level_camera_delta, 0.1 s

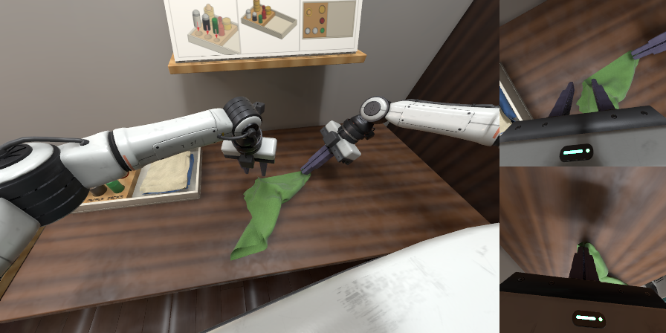R 193 474 401, -49 87 -2, 16 7 -98, 2. L 18 441 371, 13 95 30, 97 -6 -22, 44. Base. Head -19 49. Camera 1305, 0 75 66, 100 0 0

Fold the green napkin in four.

R500500500500500500498 L493495493500516502500 B500500500 E501500
